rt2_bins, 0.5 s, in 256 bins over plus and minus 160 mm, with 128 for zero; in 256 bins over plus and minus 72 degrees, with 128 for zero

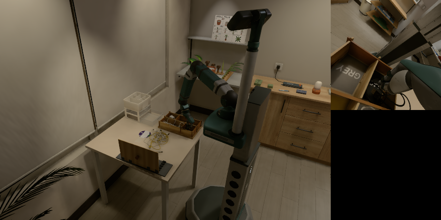R 421 -145 63, 19 6 -98, -97 19 -18, 0, tips 16 45 124, 25 48 125, 7 47 124. Base. Camera -329 1239 1151, 50 -70 -51, -82 -58 0

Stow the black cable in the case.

0 128 127 107 133 141 128 255 128 128 129 128 128 128 128 128 128 128 128 128
